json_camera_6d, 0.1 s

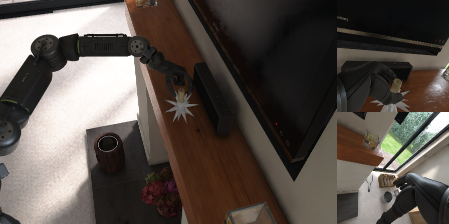R -270 272 629, -1 67 74, 86 38 -34, 81, tips 13 -10 103, 18 89 104, 3 90 105, -11 90 102, -24 88 86. L 41 -64 1028, 23 97 -5, -96 22 -19, 35, tips 12 -15 105, 20 -64 106, 5 -63 105, -9 -34 52, -19 -33 47. Camera 1873, 0 -67 -74
{"right": {"position": [-0.270, 0.272, 0.629], "rotation": [0.510, -0.636, 0.579, 0.860, 0.381, -0.339], "gripper": 0.081, "thumb": [0.013, -0.010, 0.103], "index": [0.018, 0.089, 0.104], "middle": [0.003, 0.090, 0.105], "ring": [-0.011, 0.090, 0.102], "little": [-0.024, 0.088, 0.086]}, "left": {"position": [0.041, -0.064, 1.028], "rotation": [0.177, -0.093, -0.980, -0.956, 0.219, -0.194], "gripper": 0.035, "thumb": [0.012, -0.015, 0.105], "index": [0.020, -0.064, 0.106], "middle": [0.005, -0.063, 0.105], "ring": [-0.009, -0.034, 0.052], "little": [-0.019, -0.033, 0.047]}}

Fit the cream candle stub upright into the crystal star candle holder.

{"right": {"position": [-0.270, 0.272, 0.629], "rotation": [0.510, -0.636, 0.579, 0.860, 0.380, -0.340], "gripper": 0.081, "thumb": [0.013, -0.010, 0.103], "index": [0.018, 0.089, 0.104], "middle": [0.003, 0.090, 0.105], "ring": [-0.011, 0.090, 0.102], "little": [-0.024, 0.088, 0.086]}, "left": {"position": [0.041, -0.063, 1.028], "rotation": [0.177, -0.093, -0.980, -0.956, 0.219, -0.194], "gripper": 0.036, "thumb": [0.012, -0.015, 0.105], "index": [0.020, -0.063, 0.105], "middle": [0.006, -0.063, 0.105], "ring": [-0.009, -0.034, 0.054], "little": [-0.018, -0.033, 0.048]}}
